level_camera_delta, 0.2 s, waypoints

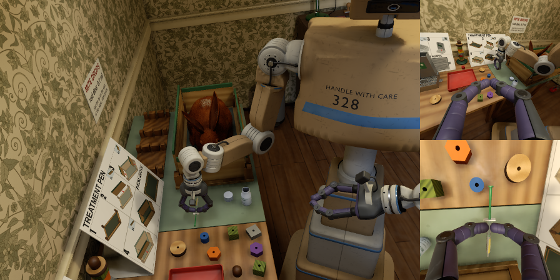R -160 916 782, -8 100 -4, -100 -7 4, 1, tips 0 -10 130, 0 8 131. L 178 634 546, -84 37 40, 36 -17 92, 0, tips 0 7 146, 0 -7 146. Base. Camera 984, -7 61 79, 99 12 0

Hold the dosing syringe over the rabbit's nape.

R497481445492514512499t500506496i500491495 L499495495500499499500t500497499i500503499 B500500500
